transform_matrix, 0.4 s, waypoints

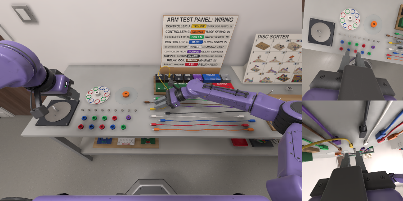R 527 -32 49, -2 83 -56, -100 -3 0, 21. L 422 290 245, 37 0 -93, 0 -100 0, 21. Head 0 52. Camera 125 0 593, 62 0 -78, 0 -100 0
right matrix: 0.014 -1.000 -0.020 0.527 -0.563 -0.025 0.826 -0.032 -0.827 0.000 -0.563 0.049; gripper: 0.021
left matrix: 0.927 -0.005 0.374 0.422 -0.006 -1.000 0.002 0.290 0.374 -0.004 -0.927 0.245; gripper: 0.021
head: -0.001 0.902

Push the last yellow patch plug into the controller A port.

right matrix: 0.009 -1.000 -0.010 0.529 -0.563 -0.013 0.827 -0.018 -0.827 -0.001 -0.563 0.021
